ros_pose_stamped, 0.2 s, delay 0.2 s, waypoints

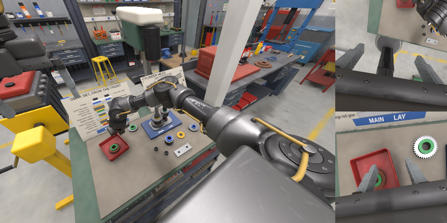R 681 -67 116, 50 6 -86, 12 -99 0, 60. L 454 57 555, 0 0 -100, 0 -100 0, 110. Base. Head -35 43. Camera 118 -47 724, 60 -42 -68, -57 -82 0
right_pose: {position: {x: 0.6811, y: -0.0669, z: 0.1163}, orientation: {x: -0.964, y: -0.059, z: -0.260, w: 0.016}}
right_gripper: {position: 0.0595}
left_pose: {position: {x: 0.4536, y: 0.0570, z: 0.5549}, orientation: {x: 1.000, y: 0.000, z: 0.000, w: 0.000}}
left_gripper: {position: 0.1100}
base: {forward: 0.0000, left: 0.0000, turn_left: 0.000}
head: {pan: -0.610, tilt: 0.750}

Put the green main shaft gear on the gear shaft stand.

right_pose: {position: {x: 0.7262, y: -0.1594, z: 0.0963}, orientation: {x: -0.966, y: 0.000, z: -0.260, w: 0.001}}
left_pose: {position: {x: 0.4539, y: 0.0555, z: 0.5557}, orientation: {x: 1.000, y: 0.000, z: 0.000, w: 0.000}}
base: {forward: 0.0007, left: 0.0000, turn_left: 0.000}
head: {pan: -0.604, tilt: 0.746}
